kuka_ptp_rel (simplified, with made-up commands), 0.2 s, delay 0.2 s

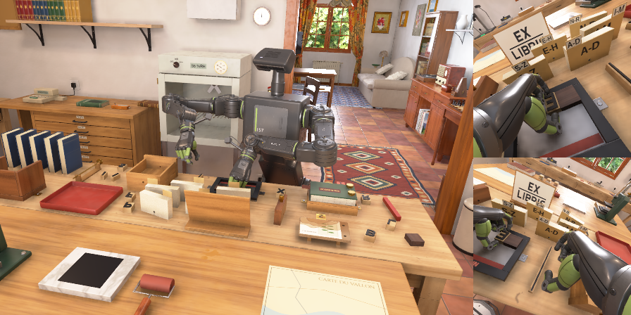R joints 87 76 -85 128 72 -51 53, 436 -210 92, 2 32 -95, 98 18 8, 31, tips 16 15 107, 16 78 107, 6 43 74, -10 40 66, -21 39 60. L joints 80 19 -94 115 35 -89 117, 456 -37 14, 13 -28 -95, -97 -23 -7, 31, tips 15 -15 107, 16 -78 108, 6 -44 66, -10 -41 58, -22 -41 52. Torso joints 379. Base. Camera 1603 495 643, -85 -38 -36, -41 91 3

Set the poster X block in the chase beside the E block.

R: GRIP(31.1)
L: PTP_REL {A1 0.71, A2 0.25, A3 0.86, A4 0.49, A5 1.07, A6 -0.56, A7 -0.45}
L: GRIP(30.6)
L: SET_middle({middle_x 0.0, middle_y 1.2, middle_z 2.5})
L: SET_little({little_x 0.2, little_y -0.4, little_z 0.9})
